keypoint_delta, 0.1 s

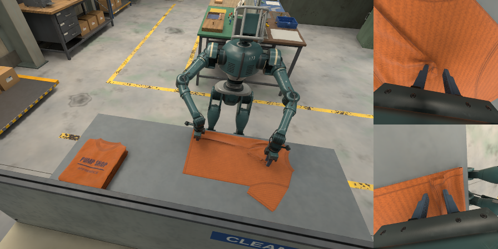R 112 1076 980, 5 96 26, 17 -27 95, 35. L 553 1074 769, -2 100 -7, -20 -7 -98, 36. Base. Camera 1906, 2 70 72, 100 -3 0

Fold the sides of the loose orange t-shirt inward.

R498498497497500481498508483 L499500494498496488498502487 B500500500
